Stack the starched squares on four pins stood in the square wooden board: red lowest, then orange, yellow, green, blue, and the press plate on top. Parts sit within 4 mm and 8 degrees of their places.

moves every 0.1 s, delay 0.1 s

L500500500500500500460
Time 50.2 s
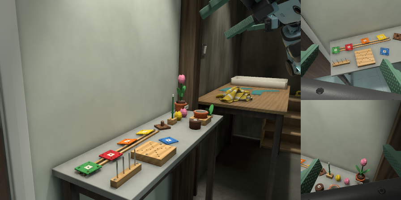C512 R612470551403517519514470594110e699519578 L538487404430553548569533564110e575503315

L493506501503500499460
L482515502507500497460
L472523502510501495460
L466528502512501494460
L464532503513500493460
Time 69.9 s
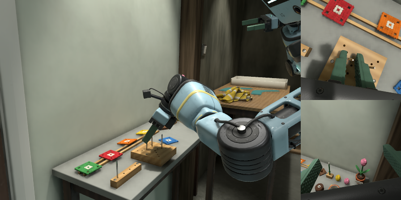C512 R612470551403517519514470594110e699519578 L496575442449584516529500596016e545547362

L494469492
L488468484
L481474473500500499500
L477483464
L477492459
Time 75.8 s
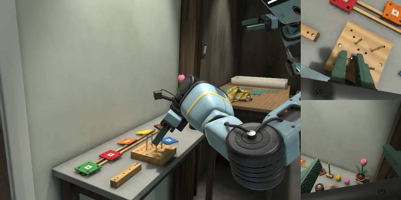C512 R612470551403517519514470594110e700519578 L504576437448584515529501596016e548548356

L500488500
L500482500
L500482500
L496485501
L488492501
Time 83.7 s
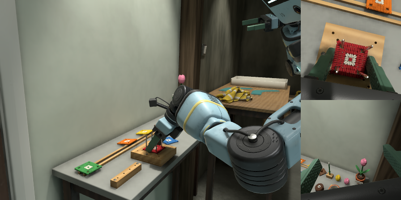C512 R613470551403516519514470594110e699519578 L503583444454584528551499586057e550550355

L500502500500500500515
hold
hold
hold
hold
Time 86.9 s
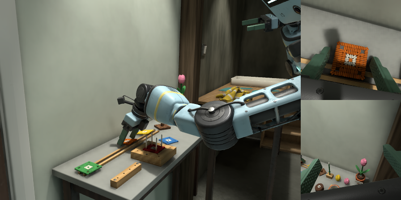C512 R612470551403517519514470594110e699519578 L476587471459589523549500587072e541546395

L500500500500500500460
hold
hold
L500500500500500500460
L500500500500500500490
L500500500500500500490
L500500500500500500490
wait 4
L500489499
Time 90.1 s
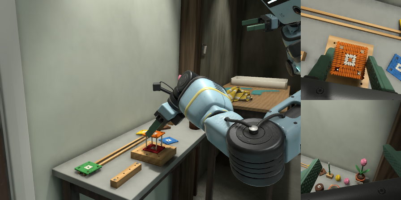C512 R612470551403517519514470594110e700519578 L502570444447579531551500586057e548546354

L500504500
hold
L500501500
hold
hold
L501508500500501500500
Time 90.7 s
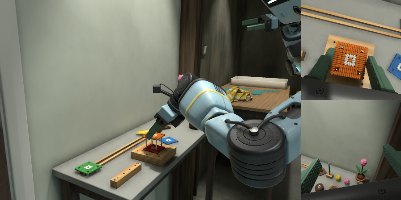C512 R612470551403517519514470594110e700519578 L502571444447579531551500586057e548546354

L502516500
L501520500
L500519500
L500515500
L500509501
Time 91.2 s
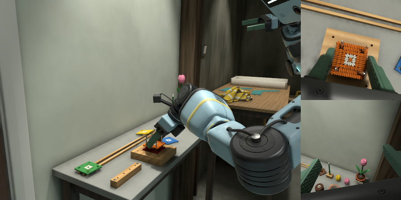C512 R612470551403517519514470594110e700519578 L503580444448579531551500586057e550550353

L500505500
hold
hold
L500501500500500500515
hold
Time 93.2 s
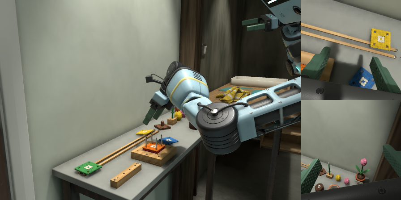C512 R612470551403517520514470594110e700519578 L498569479456587522546501589072e540545393

L489514546499499498500
L491513544499499498500
L494513538499499499500
L496516526499499499500
L498519513
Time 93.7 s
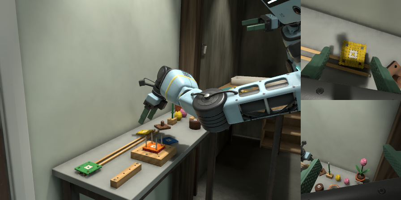C512 R613470551403517520514470594110e700519578 L494576498458589519544502590072e544541416

L498513504
L499505501
hold
hold
L498507499
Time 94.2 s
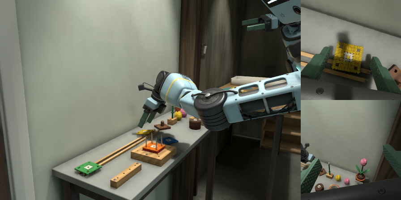C512 R612470551403516519514470594110e700519578 L494579499458589519544502590072e545542418

L497514499501499500500
L498515499
L500511500
L500510500
L500509500
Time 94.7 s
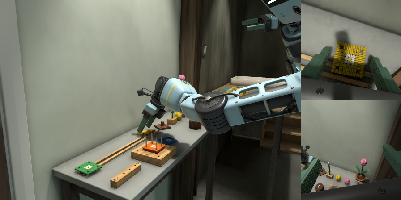C512 R612470551403517519514470594110e700519578 L493586499458589519543501590072e546545417

L500506500
hold
hold
hold
L500500500500500500460
L500500500500500500460
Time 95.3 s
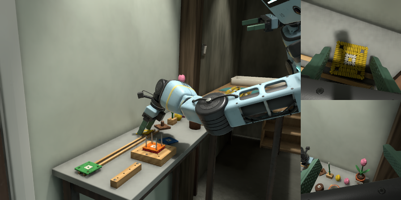C512 R612470551403517519514470594110e700519578 L493587499458589519544501590058e546545417

L500500500500500500460
L500500500500500500490
L500500500500500500490
L500500500500500500490
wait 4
L500488499500500501500
L501476496501501502500
L503472482502501503500
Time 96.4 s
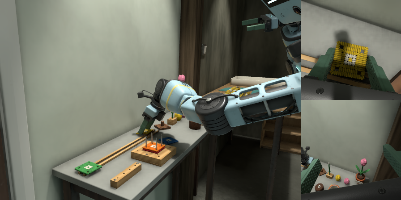C512 R612470551403517519514470594110e700519578 L493584498457588520544501590057e545544416

L506475466502501503500
L508478456502502503500
L509481452502502503500
L509481450502501503500
L508480450502501503500
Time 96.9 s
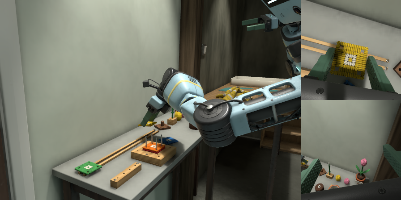C512 R612470551403516519514470594110e699519578 L497571478452584525546500589057e541546389

L507481449502502503500
L507486448502502503500
L506493451502501502500
L504500456502501502500
L503507467
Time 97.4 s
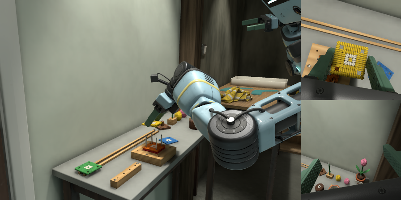C512 R612470551403516519514470594110e699519578 L502564449448580530549500587057e545545361

L502511479500501501500
L501509491
hold
hold
hold
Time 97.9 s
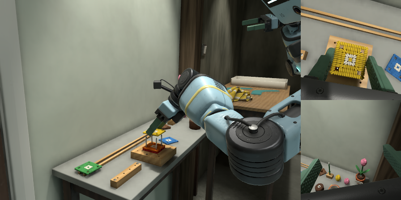C512 R612470551403517519514470594110e700519578 L503568444447579530550500587057e547545354

L499503500
L499505500
L499506500
L499505500
L500504500
L500504500
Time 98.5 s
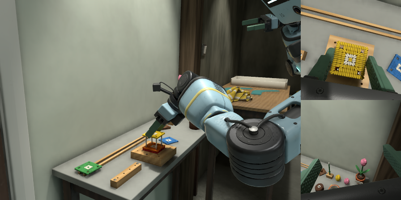C512 R612470551403517519514470594110e700519578 L502570444447579530550500587057e548546354

hold
hold
hold
L501507500
L502514500500500501500
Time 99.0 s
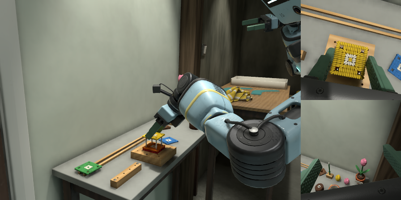C512 R612470551403516519514470594110e700519578 L502572444447579530550500587057e548547354

L501517500
L501515500500501500500
L501513501
L500509500
L500505500
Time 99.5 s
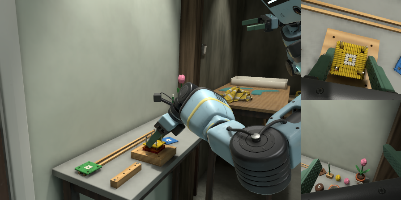C512 R612470551403517519514470594110e700519578 L503579444447579531551500586057e550550353

hold
hold
L500501500500500500515
hold
hold
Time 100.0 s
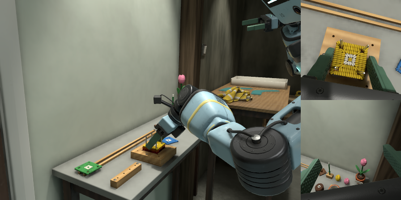C512 R612470551403517519514470594110e700519578 L503580444447579531551501586072e550550353

hold
hold
hold
L500488500e496492500
L499475500500501499500
L492466497
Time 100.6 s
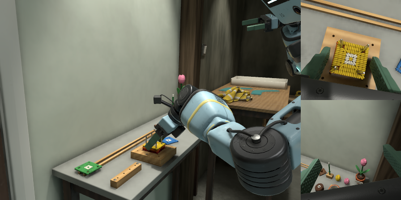C512 R612470551403516519514470594110e699519578 L503576444447579531551500586072e549547353

L483466492499501498500
L471476486499502497500
L461489482499502498500
L455499480499501498500
L454504479499501499500
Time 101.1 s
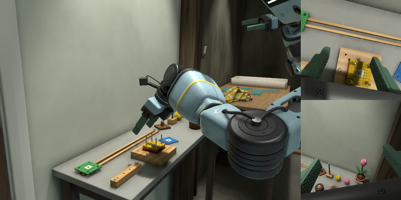C512 R612470551403516519514470594110e699519578 L488564437451581531553500585072e546540353

L455507478499501499500
L456508477499501499500
L457509476500501499500
L458511476500501499500
L463513478499501499500
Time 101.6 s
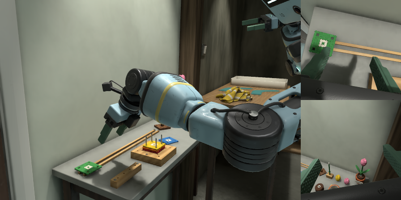C512 R612470551403517519514470594110e699519578 L462569423454583531555499583072e544538356

L470517480
L481521487499501500500
L492523494
L498515499
hold
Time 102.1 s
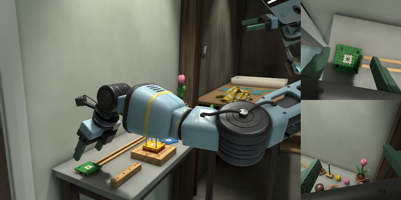C512 R612470551403517519514470594110e699519578 L453579417456584531556500583072e543540360

L500500500
hold
L500502500
L499507500
L499513501
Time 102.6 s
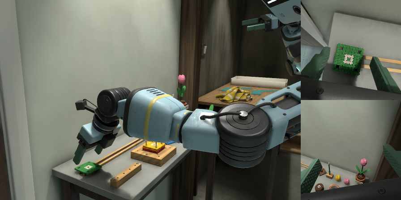C512 R612470551403516519514470594110e699519578 L452580417455584531556500583072e543540360

L500514501
L500512500
L500510500
L500510500
hold
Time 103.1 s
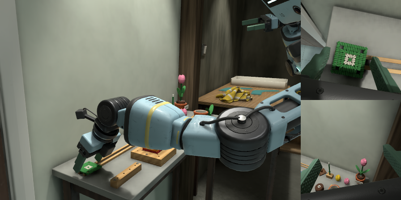C512 R612470551403517519514470594110e699519578 L452586417455584530556500583072e544543361

L500502500
hold
hold
L500500500500500500460
L500500500500500500460
L500500500500500500460
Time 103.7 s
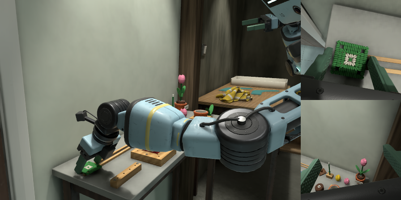C512 R612470551403517519514470594110e699519578 L452587417455584531556500583057e544543361

L501500500500500500490
L500500500500500500490
L500500500500500500490
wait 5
L501488501
L504476503500499500500
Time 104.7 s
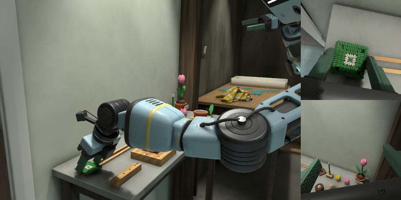C512 R612470551403517519514470594110e699519578 L453587417455584530556500583057e544542361

L515472510
L528475518500498500500
L537479524
L541481527500498499500
L543481527500498499500
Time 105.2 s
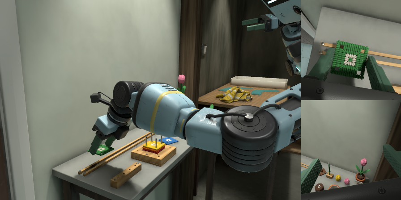C512 R612470551403516519514470594110e699519578 L466573426454584529554500584057e545540356

L544481525500498500500
L546484523500498500500
L547488522500498499500
L546493520
L542499518500499499500
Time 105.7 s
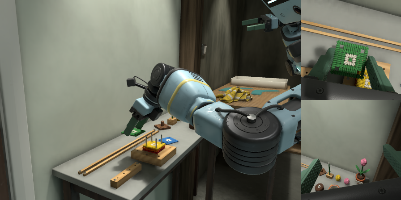C512 R612470551403516519514470594110e699519578 L490564439453584528550500586057e545541356

L530507513
L518512508e501504502
L509510503500500500500
hold
hold
